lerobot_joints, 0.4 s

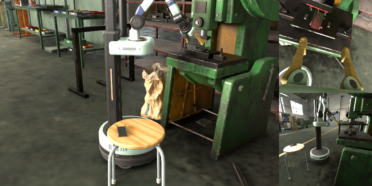R joints -2 24 127 -77 -33 39, 409 133 782, 49 55 -68, 75 -66 0, 100. Torso joints 550. Camera 305 -1566 1046, -14 93 -35, 99 15 0
{"j1.pos": -2.3, "j2.pos": 24.2, "j3.pos": 127.3, "j4.pos": -76.8, "j5.pos": -32.9, "j6.pos": 39.1, "grip.pos": 100, "t1.pos": 549.8}

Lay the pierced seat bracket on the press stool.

{"j1.pos": -5.9, "j2.pos": 24.5, "j3.pos": 128.8, "j4.pos": -69.2, "j5.pos": -32.2, "j6.pos": 34.6, "grip.pos": 76, "t1.pos": 549.8}
